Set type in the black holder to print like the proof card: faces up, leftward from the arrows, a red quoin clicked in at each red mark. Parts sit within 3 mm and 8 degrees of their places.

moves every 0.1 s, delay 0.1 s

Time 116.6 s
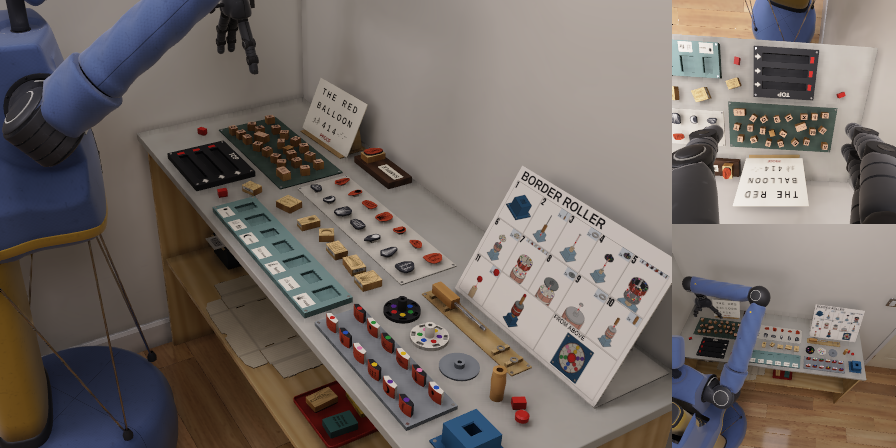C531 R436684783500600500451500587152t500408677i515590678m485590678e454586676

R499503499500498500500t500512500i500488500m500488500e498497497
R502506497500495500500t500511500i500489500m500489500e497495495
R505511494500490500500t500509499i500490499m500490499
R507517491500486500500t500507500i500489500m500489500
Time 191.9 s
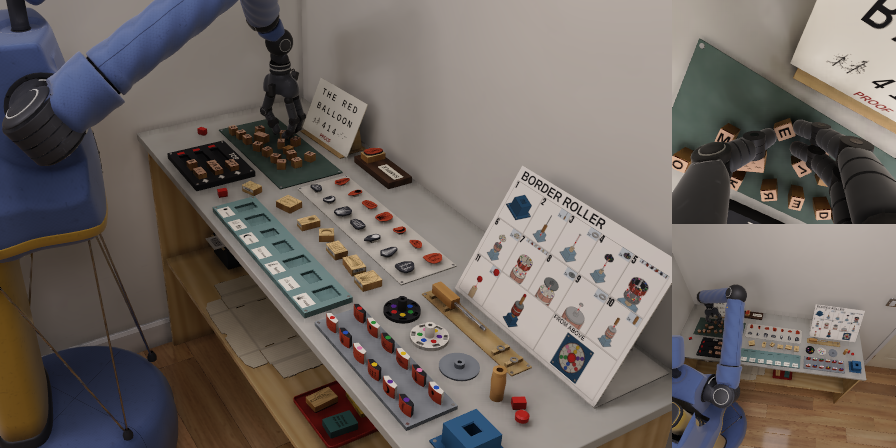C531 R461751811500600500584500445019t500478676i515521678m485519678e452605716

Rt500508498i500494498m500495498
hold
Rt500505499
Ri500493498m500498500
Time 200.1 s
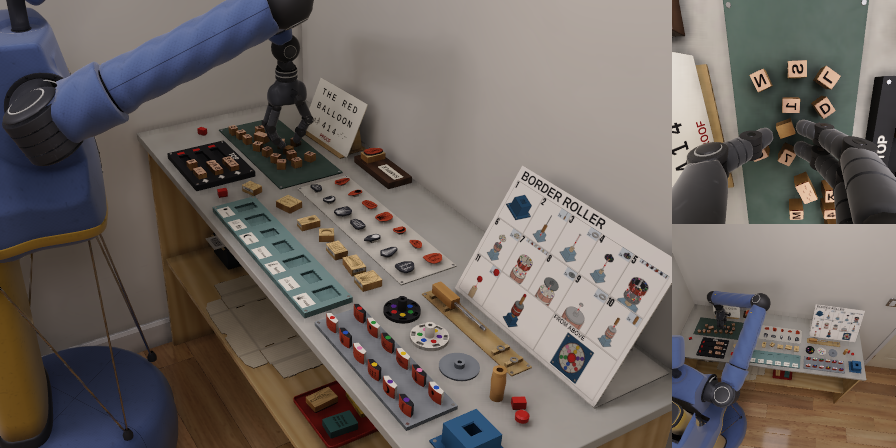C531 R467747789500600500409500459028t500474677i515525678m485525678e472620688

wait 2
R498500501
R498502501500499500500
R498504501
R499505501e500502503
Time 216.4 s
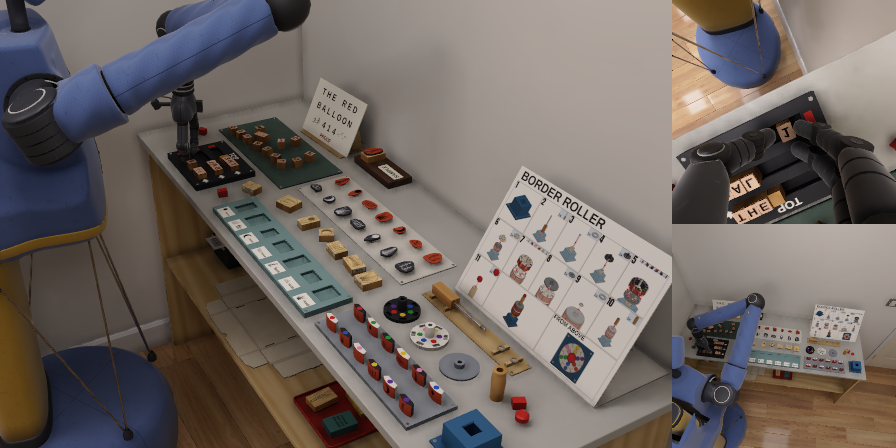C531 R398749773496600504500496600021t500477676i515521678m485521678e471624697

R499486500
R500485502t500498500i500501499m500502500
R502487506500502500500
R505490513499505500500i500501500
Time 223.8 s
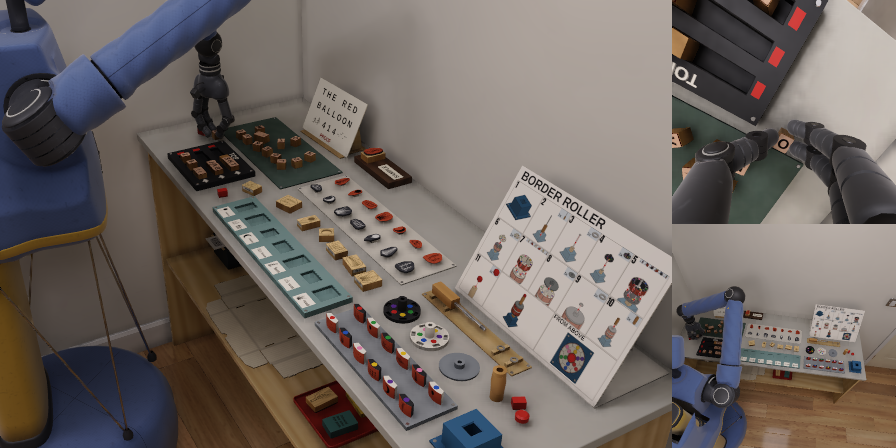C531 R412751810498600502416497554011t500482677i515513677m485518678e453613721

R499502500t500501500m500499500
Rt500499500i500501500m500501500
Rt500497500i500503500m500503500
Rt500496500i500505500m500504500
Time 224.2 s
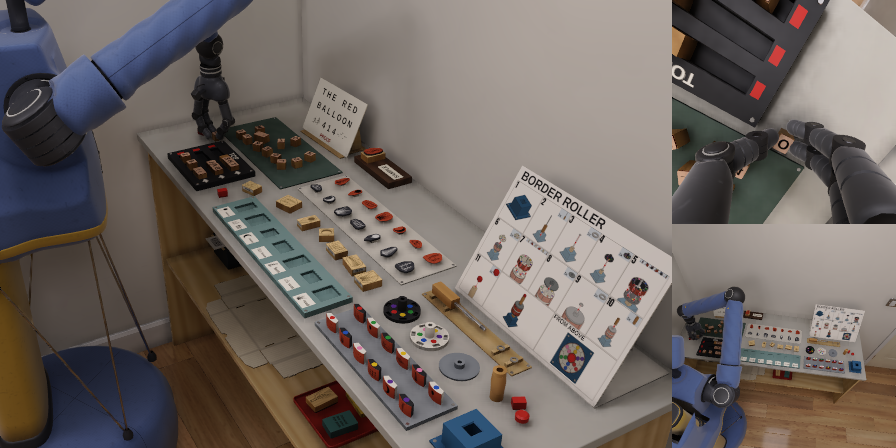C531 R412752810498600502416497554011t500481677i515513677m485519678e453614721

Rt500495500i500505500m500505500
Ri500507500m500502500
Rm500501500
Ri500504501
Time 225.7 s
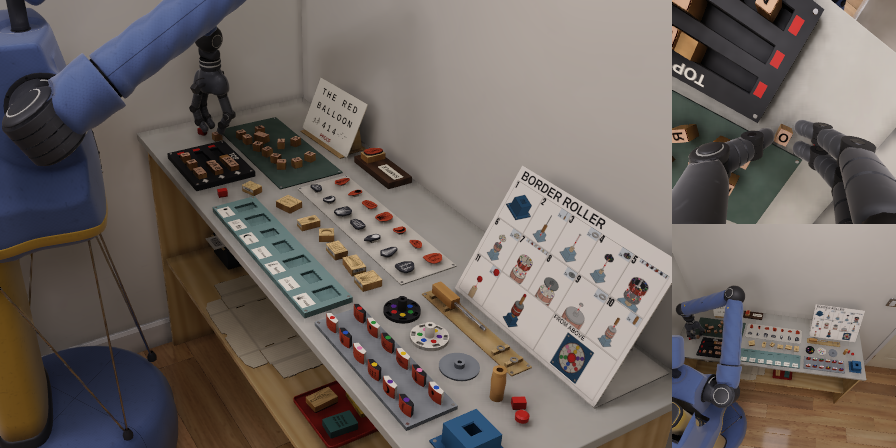C531 R412746810498600502416497554025t500475677i515523678m485523678e452609720

R519493504500479499500
R528494506499470499500
R532498506499465499500e490487501
R531503506499464499500e490489504
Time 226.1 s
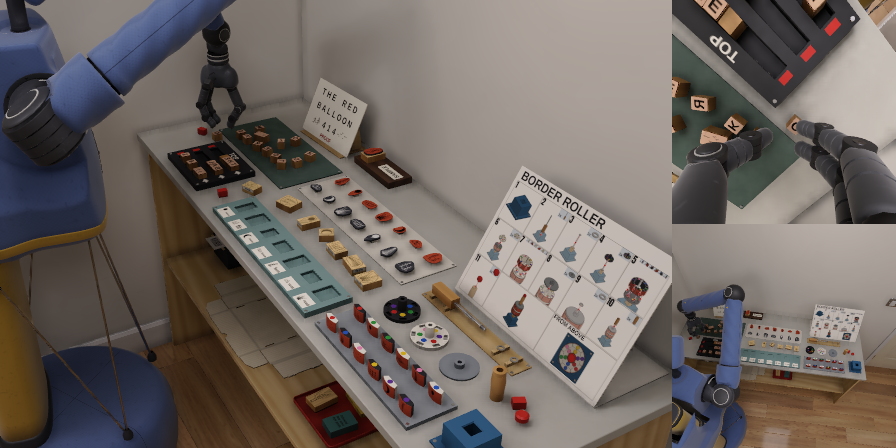C531 R421743812499600501403499523028t500474677i515525678m485525678e449604719

R524505505500472499500e493495504
R516505503500482499500
R507504501500491499500
R502502500
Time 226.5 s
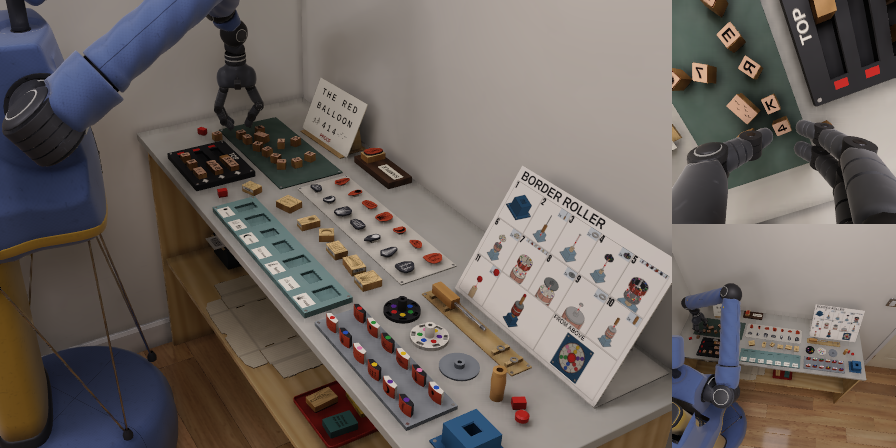C531 R431746814499600500401499487028t500474677i515525678m485525678e446602720

hold
hold
hold
R499500500
R499502500
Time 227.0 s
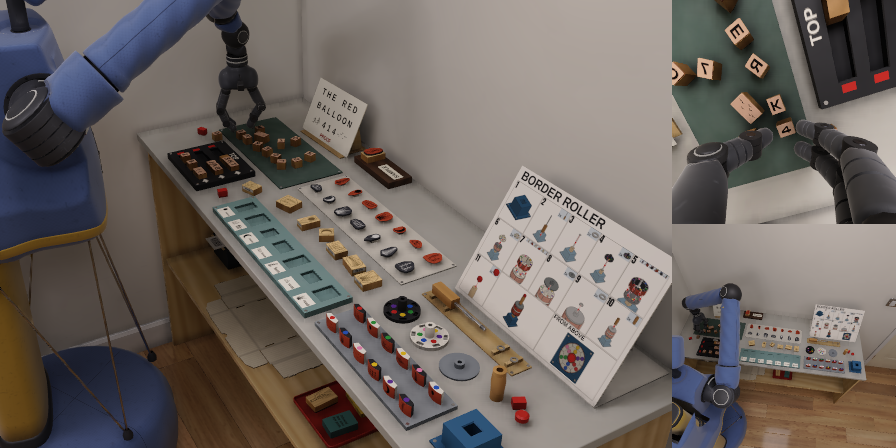C531 R431746814500600500401500486028t500474677i515525678m485525678e446602720

R499504500500499500500
R498504500
R499504500
R499505500
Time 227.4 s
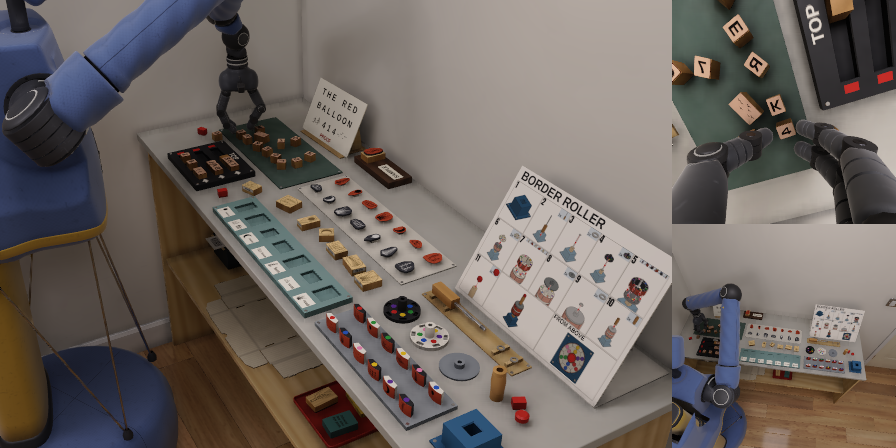C531 R431748814500600500401500486028t500474677i515525678m485525678e447603721

R499505500
R499505500
R499503500
hold
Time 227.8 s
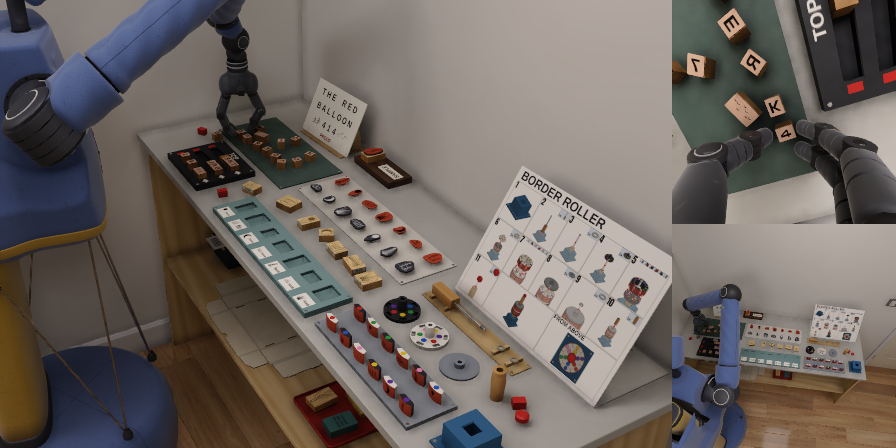C531 R431751814500600500401500486028t500474677i515525678m485525678e447605722

hold
R499499499t500506500i500495500m500494500
hold
Ri500495500
Rt500502499i500499499m500498499
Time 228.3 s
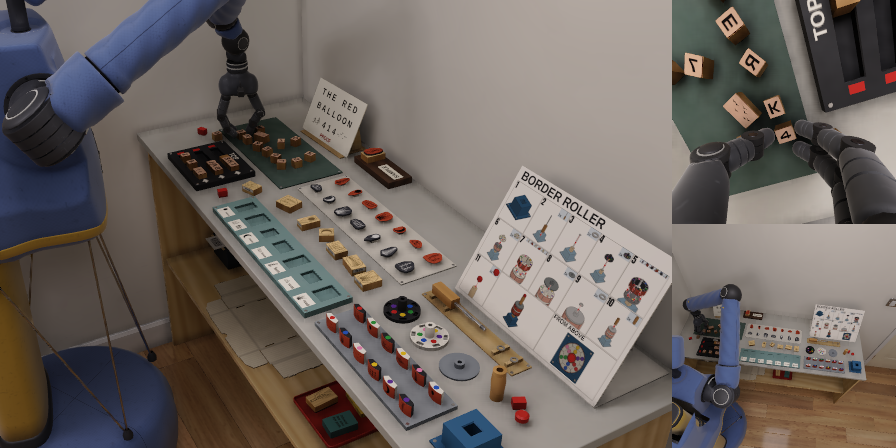C531 R431751814500600500401500486020t500479677i515521678m485520678e447605722

Rt500504499i500497499m500497499
Rt500507497i500494498m500495498
Rt500507497i500493498
Rt500507498i500492498m500496499
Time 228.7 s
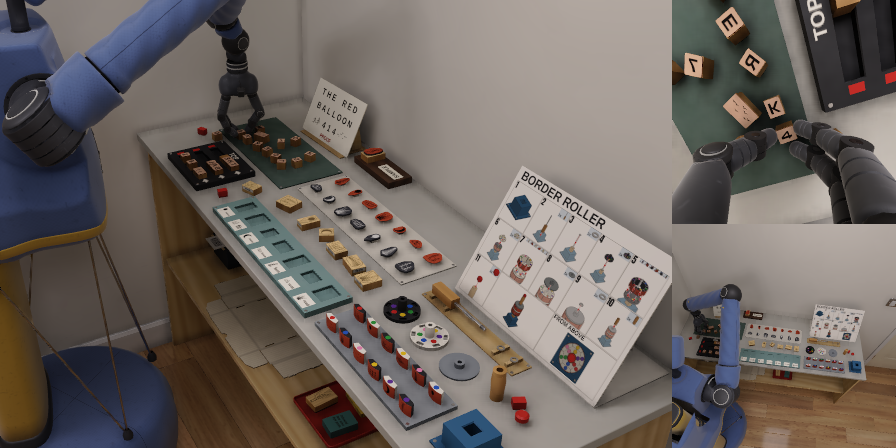C531 R431751814500600500401500486016t500480676i515521678m485518677e447605722

hold
Rt500505499
Rt500505498i500491497
R499496500t500506498i500490497m500499500
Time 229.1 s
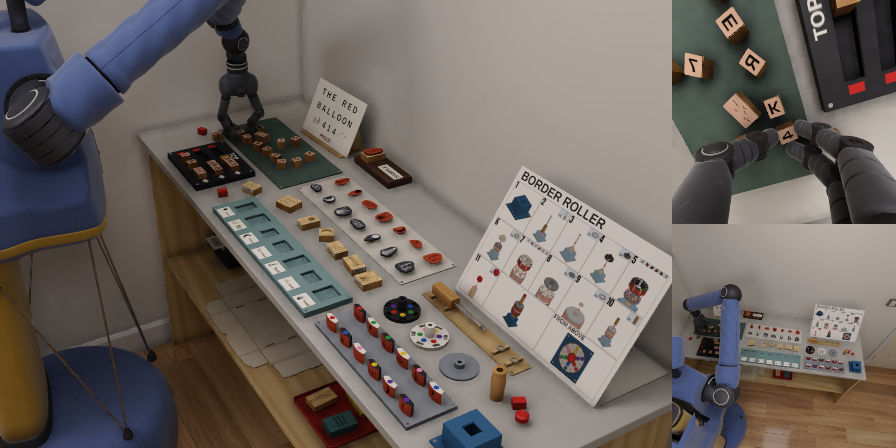C531 R431751814500600500401500486013t500482676i515521678m485514676e447605722

R499490500
R500484500
R500480500
R497481498
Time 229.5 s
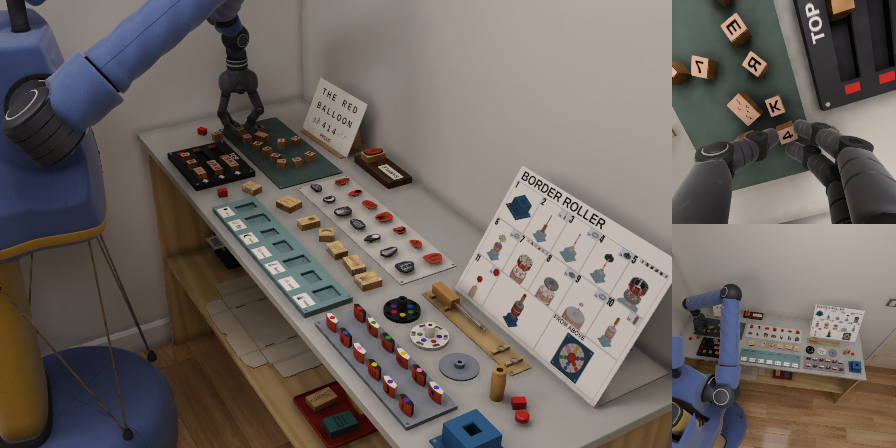C531 R431748814500600500401500486012t500482676i515521678m485513676e447603720

R492486495t500505499i500492498e498491494
R485491488500501500500t500504499e499491493
R476492479500502500500m500501500e501491489
R467494470499502501500t500503499i500493498e504493485
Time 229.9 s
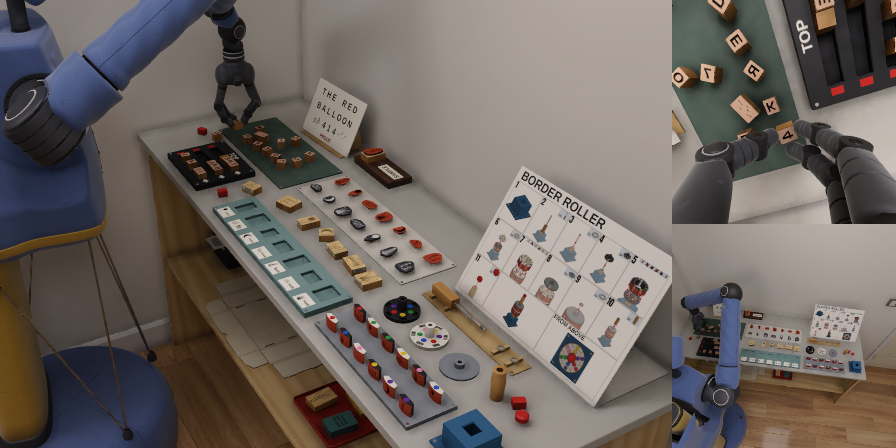C531 R428742811500600500401500486013t500482676i515521679m485513676e446599717

R459496464499502501500i500494498m500502501e505494485
R456498461499502501500t500502499m500502501e505495486
R455499460498502502500i500495498e504495487
R457501462498502502500t500502499e503497490
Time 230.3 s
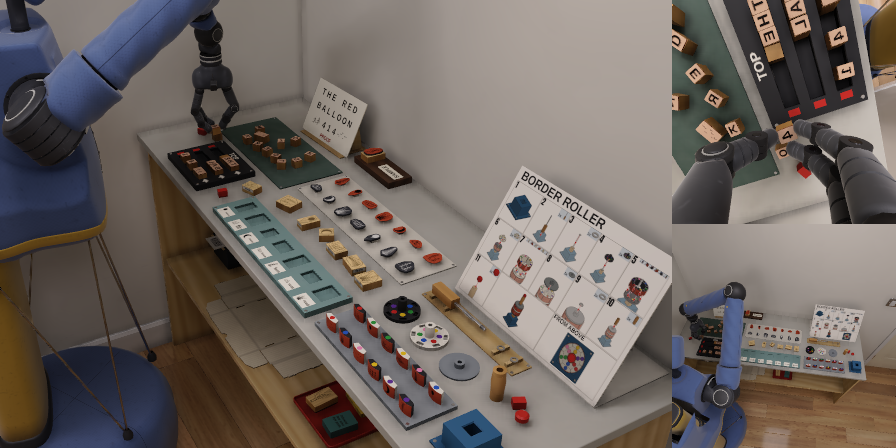C531 R410740795499600500401499490014t500481677i515521679m485515677e447594710

R461502466498502501500i500494498e503499494
R469504473499502501500t500504499e503502497
R478506482t500505498i500493498m500499499e504504500
R488509490499501501500t500506498e504507503
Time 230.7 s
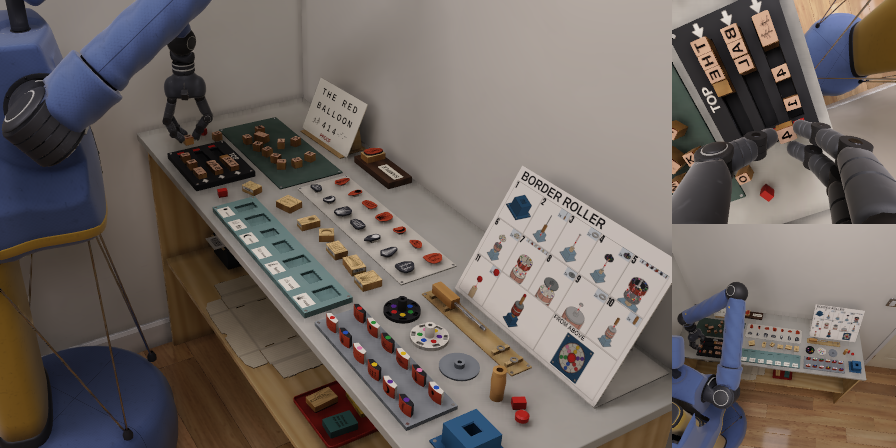C531 R397741783498600498400498492015t500480677i515521678m485515677e447593708

R494512496i500492498e505510506
R498511500m500499500e504509506
R499505501t500506498i500491497m500499500
hold
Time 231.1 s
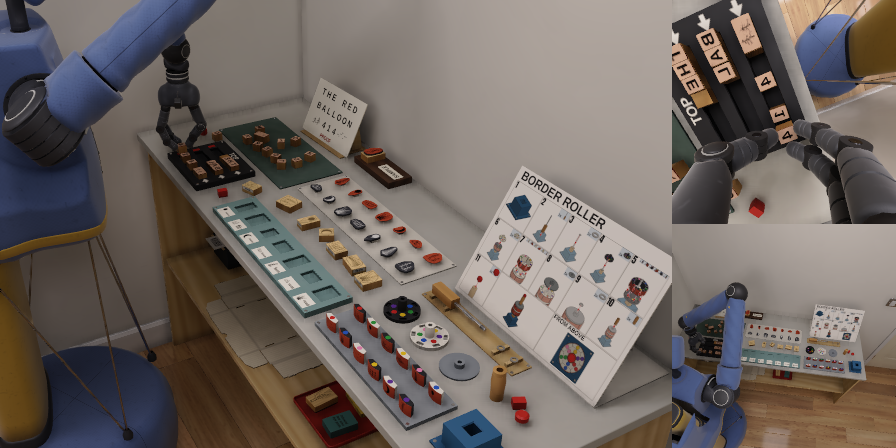C531 R394746780497600498400497493013t500481676i515521679m485514676e448596711

Rt500505498
R499499500i500493497
R499500500t500504499i500493498
R500501499499500500500m500501500
R501502499i500492497
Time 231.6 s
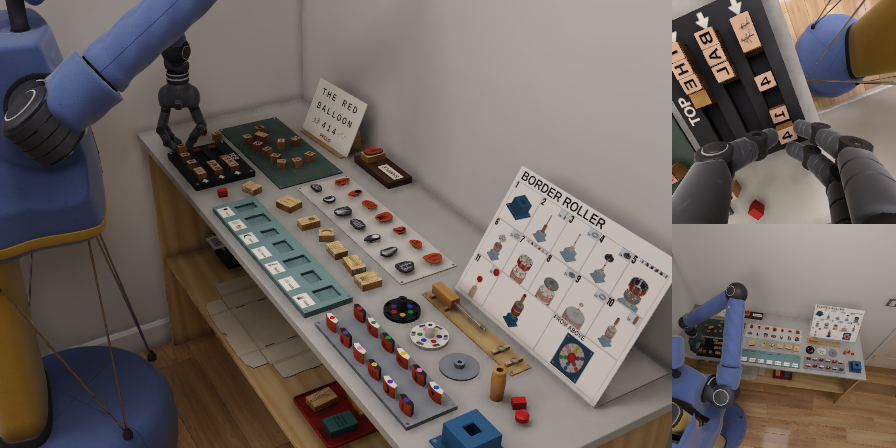C531 R394746780497600498400497493013t500481676i515521678m485513676e448596711

R501503498499499500500t500505498
R501502497
R501500496
R502499495i500492498m500499500
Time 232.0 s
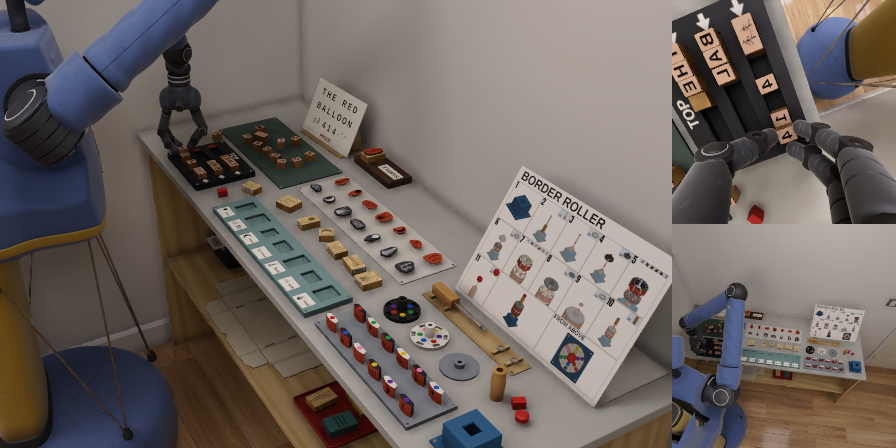C531 R395748779497600496400497492013t500481676i515521678m485514676e449597710

R502499495t500506498i500491498
R502500495m500498500
R501500495i500491497
R501499495i500492497
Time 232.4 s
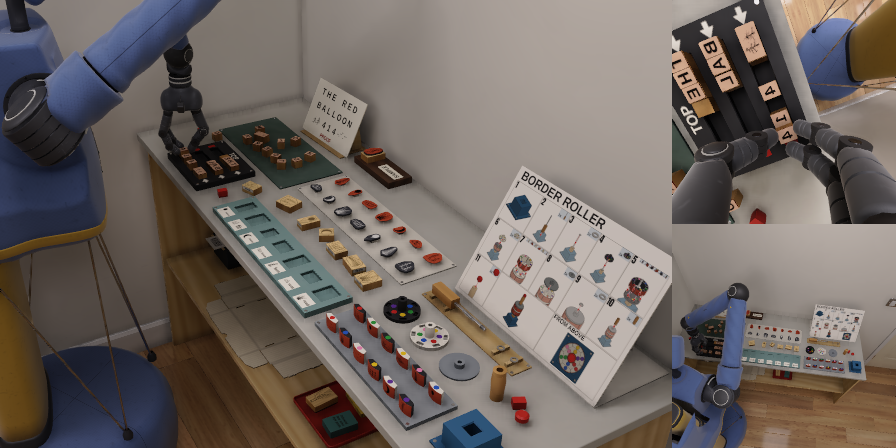C531 R396748777497600496400497492013t500481676i515521679m485513676e450597708

R502499495t500504498m500501500
R502499495t500503499i500493498m500502501
R502499495i500494498
R502499495i500493498
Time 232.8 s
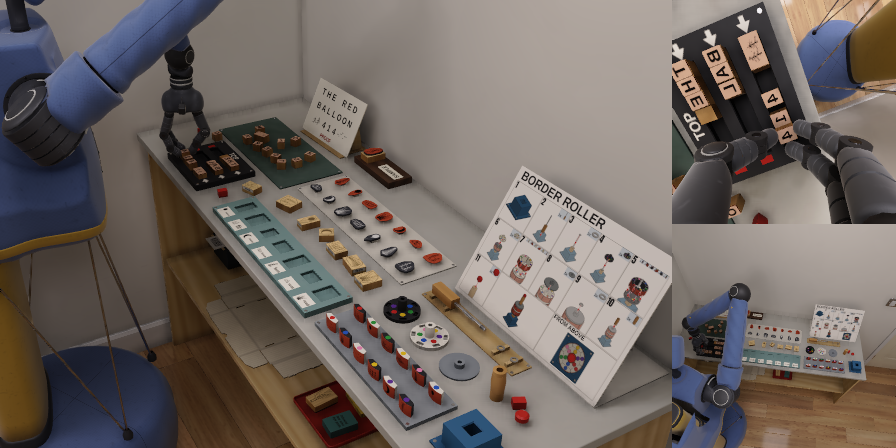C531 R397748774497600496400497492013t500481676i515520678m485513677e451597706

R502499496t500504499
R502499496
R502499495i500494498
R502500495t500503499m500501500
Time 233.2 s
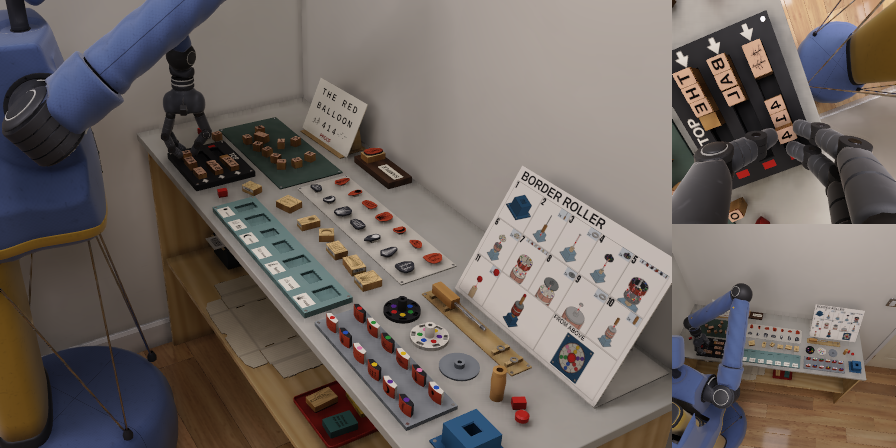C531 R398748773497600496400497492014t500481677i515520678m485514677e452597705

R501500495i500495498e501498495
R501499495m500502500
R502498496m500501500
R502499496t500504499i500494498
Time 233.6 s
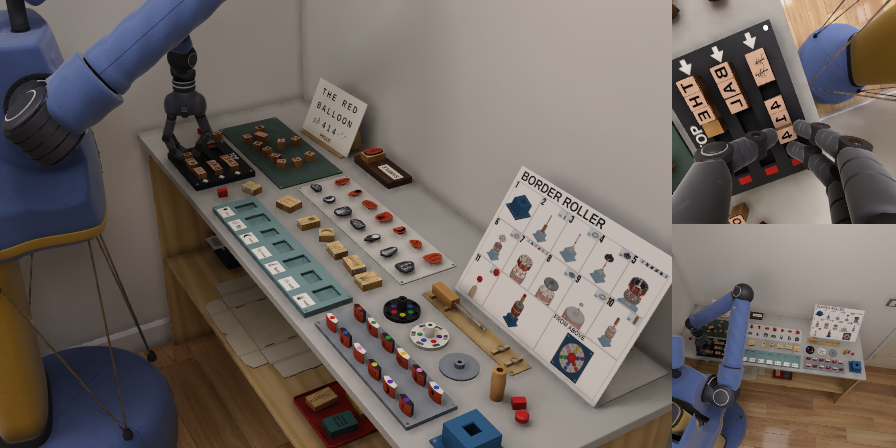C531 R399748770497600496400497492015t500480677i515520678m485515677e453596702

R502500496t500505499i500493498m500498500
R502500495t500506498i500492497m500498499
R502499495i500492498
R502499495t500504498i500493498
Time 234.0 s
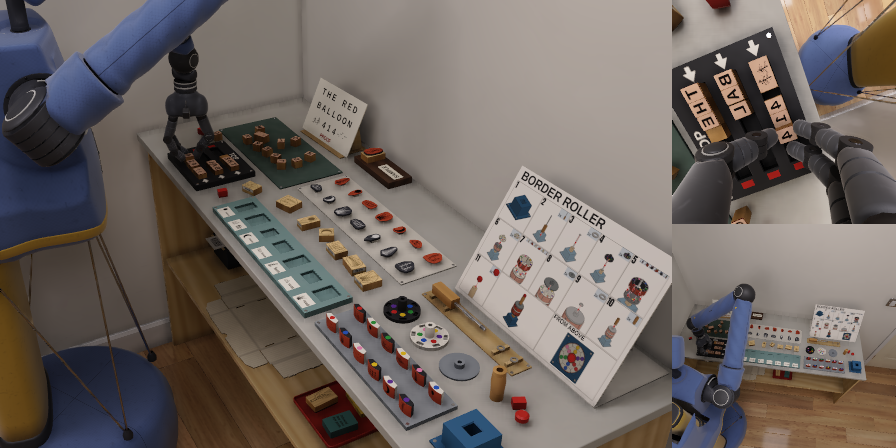C531 R401748768497600496400497492014t500481677i515520678m485514677e454596700

R501499496t500503499i500494498m500501500
R501501497
R500503499i500492498
R500504499t500505498m500499500
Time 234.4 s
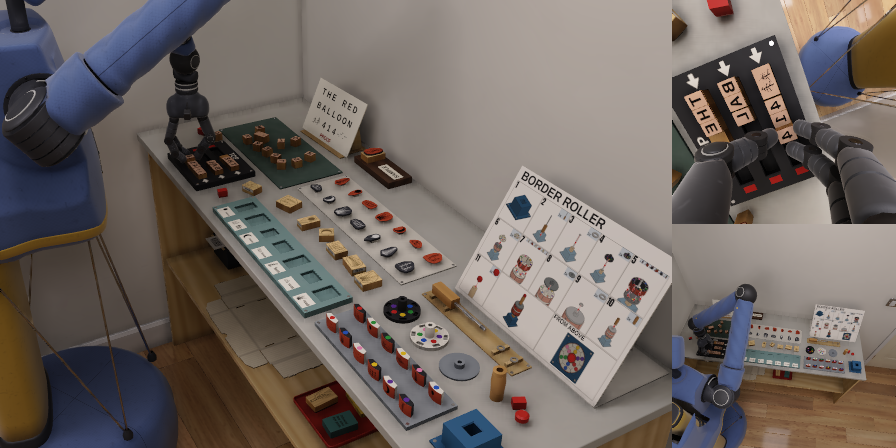C531 R402748766497600496400497492014t500481677i515521678m485514676e454596699

R500503499t500504499i500494498m500499500
Rt500501500i500499500m500499500
Rt500499500i500501500m500501500
Rt500497500i500502500m500503500
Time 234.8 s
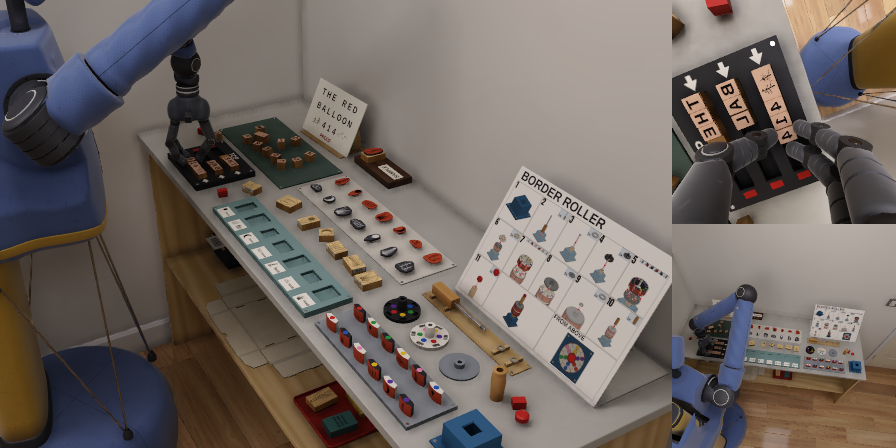C531 R402750766497600496400497492014t500481677i515521679m485513676e455597699

Rt500496499i500503499m500505500
Rt500496500i500503499m500505500
Ri500502500m500505501
Ri500499500m500504501
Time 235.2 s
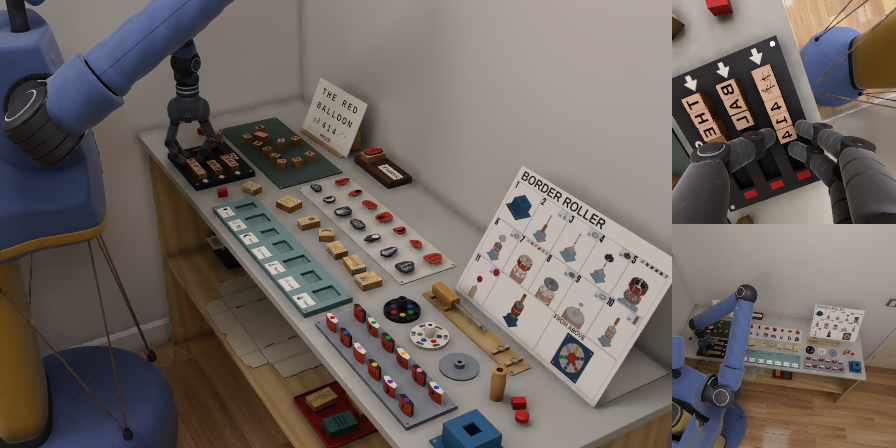C531 R402750766497600496400497492021t500477676i515523678m485517676e455597699

Ri500499500m500504501
hold
hold
R498495500
R498490500
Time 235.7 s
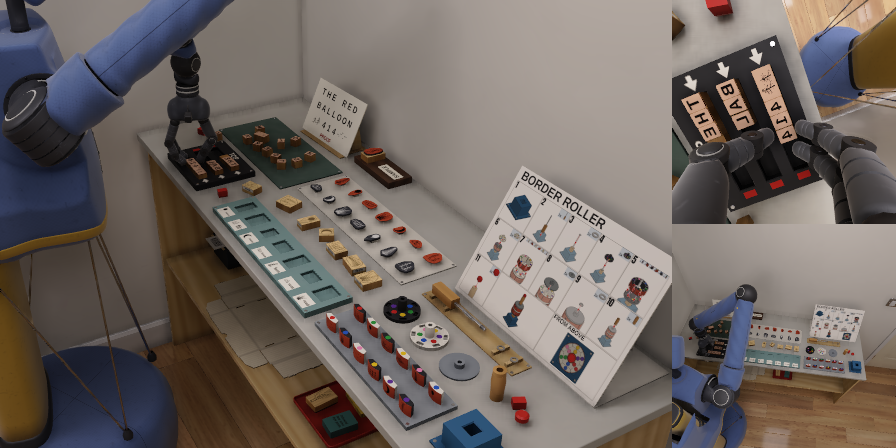C531 R402749766497600496400497492024t500476677i515523678m485522677e455597699

R499486501
R500485501e496490491
R504487501500498500500e497491490
R511490501500495500500e500493489
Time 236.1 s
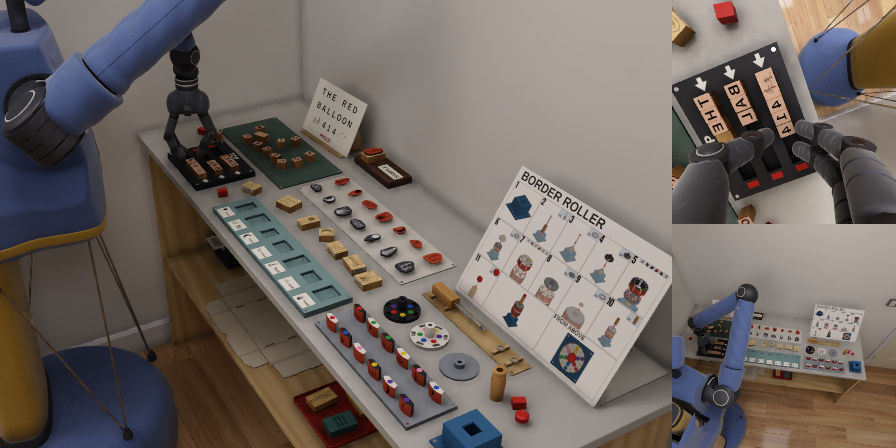C531 R402744766497600496400497492024t500476677i515523678m485522677e454594696

R523493501501489500500
R535494501501483500500
R546497500501478500500e506498477
R553499501501474500500e506498479
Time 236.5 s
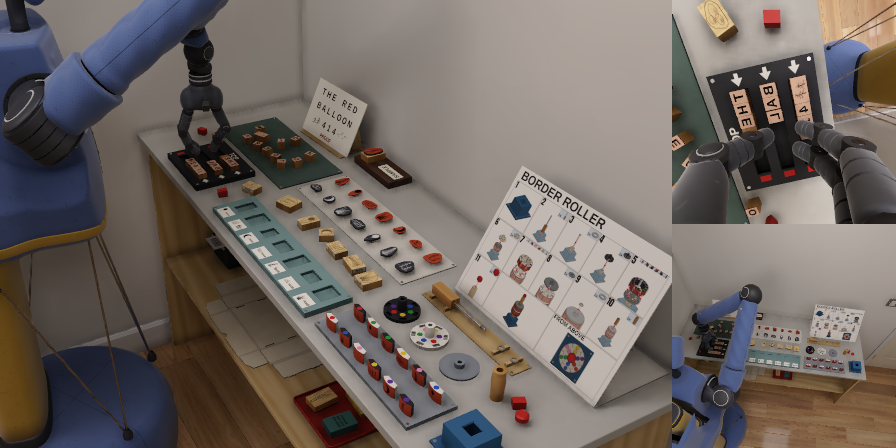C531 R417741766497600497405497469024t500476677i515523678m485522677e455591687

R555501501501473499500e506500481
R556501501502473499500e505500483
R556501501502473499500
R555500502501473498500
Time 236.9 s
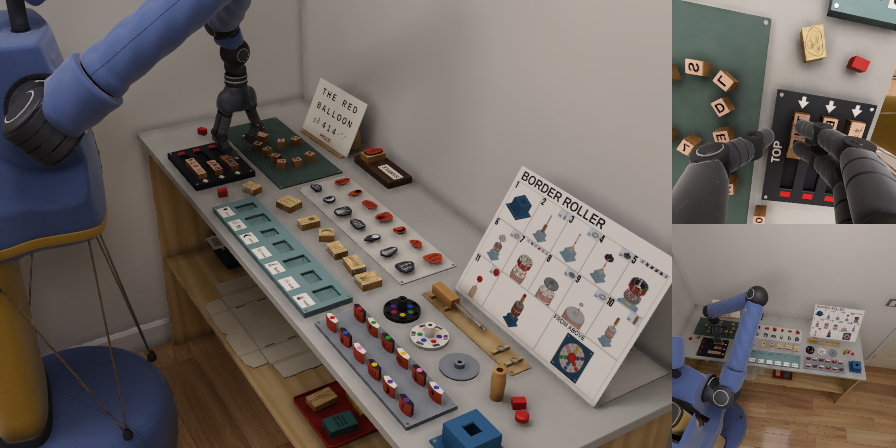C531 R438742766498600499421497439024t500476677i515523678m485522677e457591681

R551503501501475498500
R543506501501478498500e503503497
R531507501501484499500e502504501
R519506501501490499500
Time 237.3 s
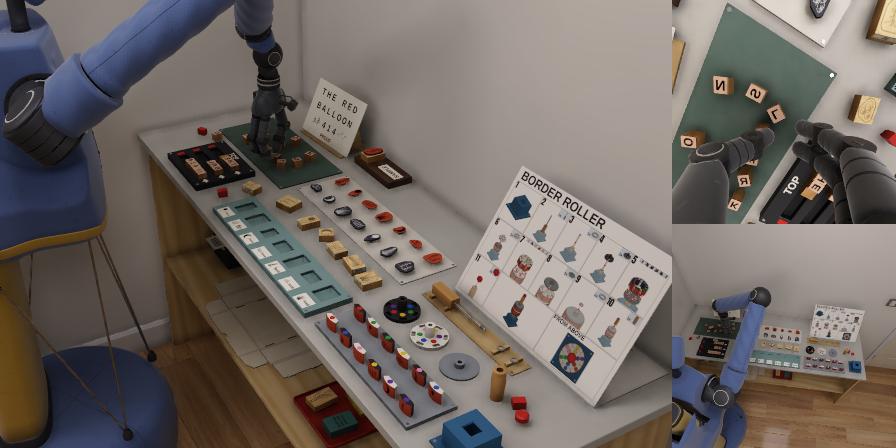C531 R459745766499600500448499415024t500476677i515523678m485522677e459592678

R509505501
R502502501500499499500
hold
hold
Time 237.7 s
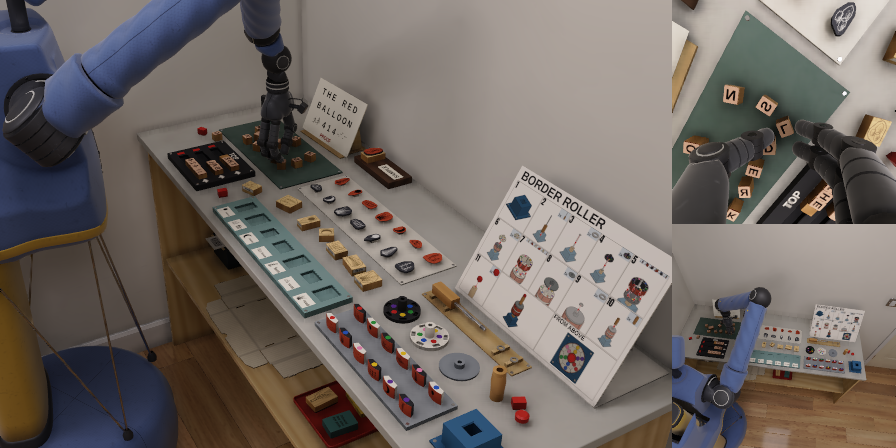C531 R462746766500600500451500413024t500476677i515523678m485522677e459593678

hold
R499500500
R499501501
R499503501
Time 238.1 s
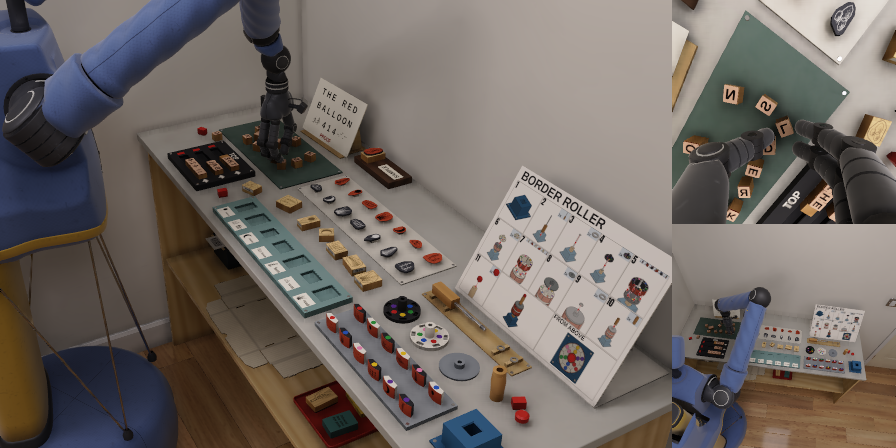C531 R462746766500600500451500413024t500476677i515523678m485522677e459593678

R498504502e507509500
R498505501e510513497
R499505500e512515496
R499505500e511515496
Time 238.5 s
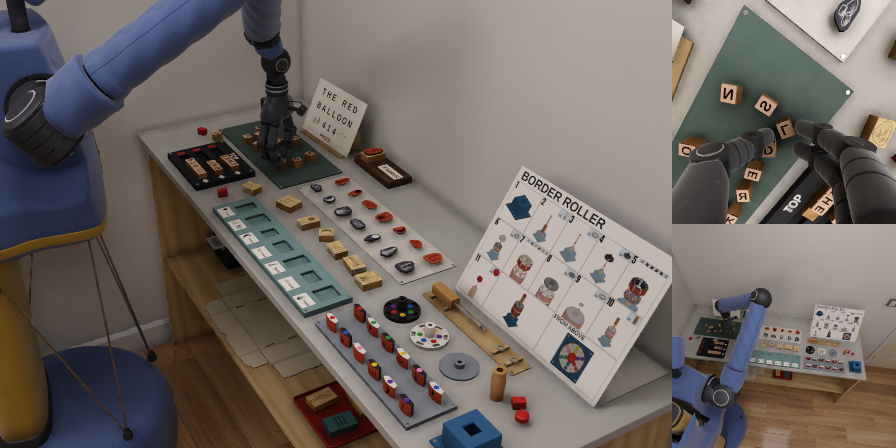C531 R462749766500600500451500413024t500476677i515523678m485522677e461596678

R499505501e509512498
R499505501
R499501501
hold
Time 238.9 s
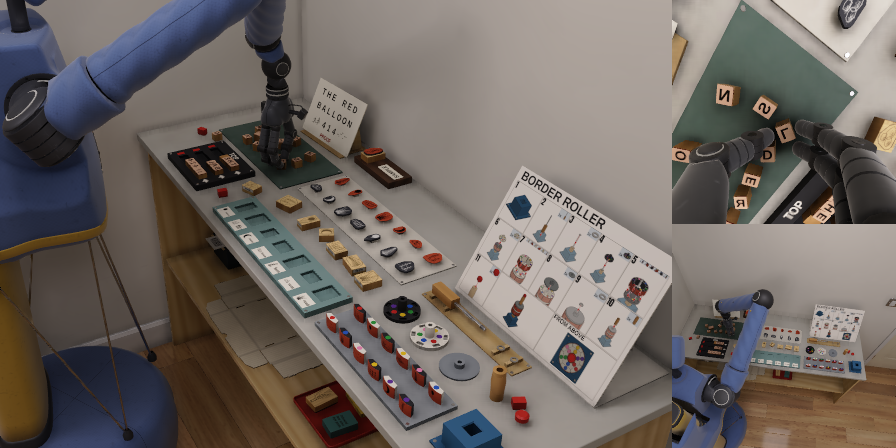C531 R462751766500600500451500413024t500476677i515523678m485522677e464600677

Rt500505500i500496500m500497501
Rt500506500i500495500m500496501
Ri500495500
Rt500504500i500495500m500495500
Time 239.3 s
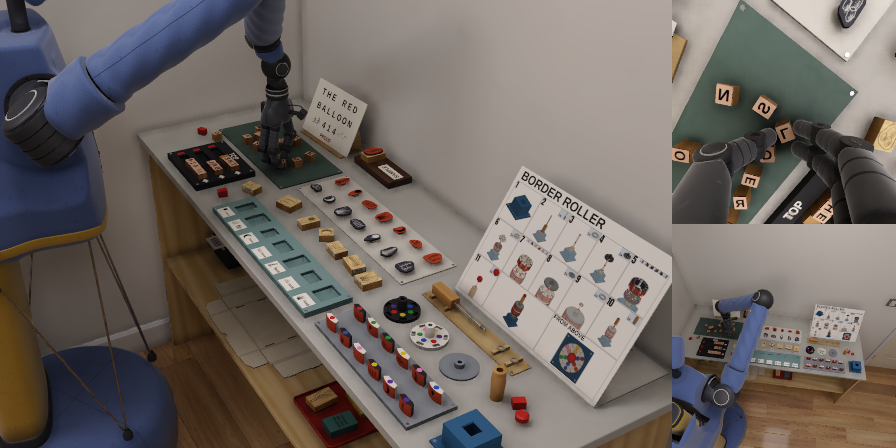C531 R462751766500600500451500413017t500480677i515520678m485520678e464600677

Rt500503499i500498499m500497499
Rt500506497i500496498m500496498
Rt500508497i500495498m500495498
Ri500494498
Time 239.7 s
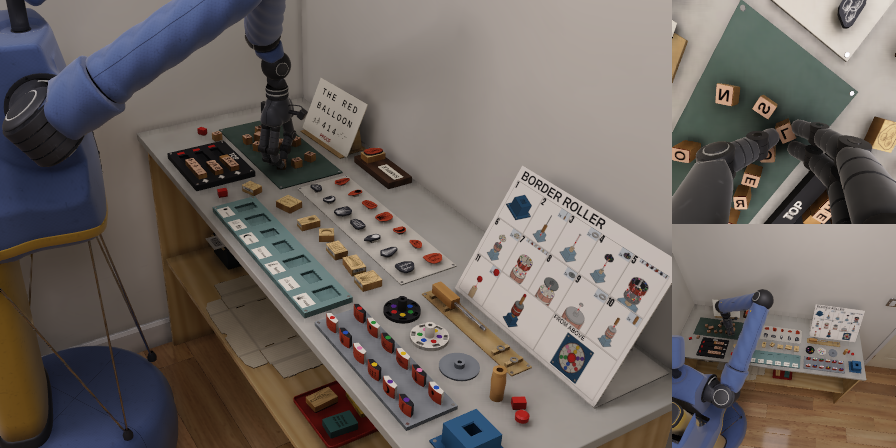C531 R462751766500600500451500413011t500483676i515519678m485515677e464600677

Ri500493498
Ri500492497
hold
R499498501i500491497
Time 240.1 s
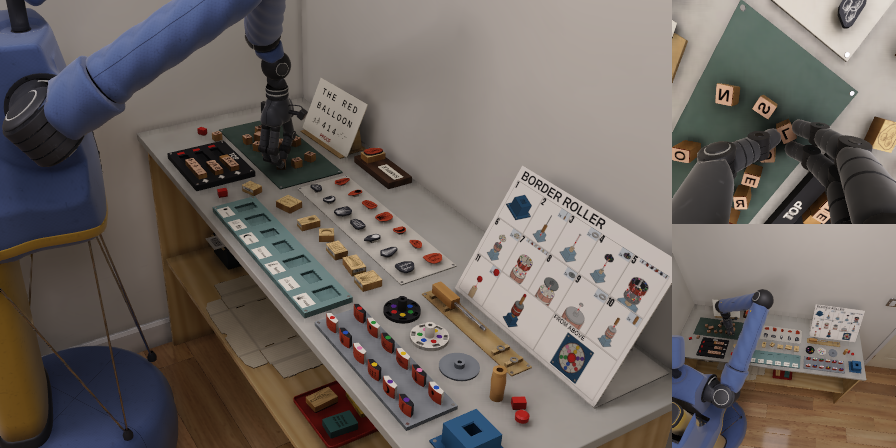C531 R462751766500600500451500413009t500484676i515519678m485512676e464600677

R499493501
R499487500
R499481500
R498479500500501500500
